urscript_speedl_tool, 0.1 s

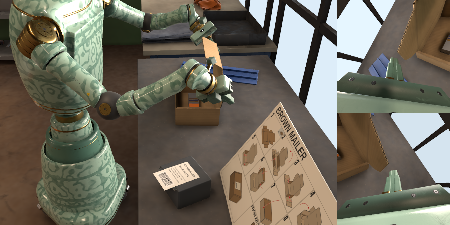R 209 631 1027, 65 67 36, 76 -56 -33, 0. L 212 629 1437, 62 66 -41, -78 55 -30, 0. Base. Camera 794, 0 55 83, 100 0 0

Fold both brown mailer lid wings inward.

speedl(in_tool([0.000, 0.000, 0.000, 0.00, 0.00, 0.00]), a=5) # right
rq_move(255) # right
speedl(in_tool([-0.001, 0.004, 0.005, 0.00, 0.00, 0.00]), a=5) # left
rq_move(255) # left
set_base([0.000, 0.000, 0.00])
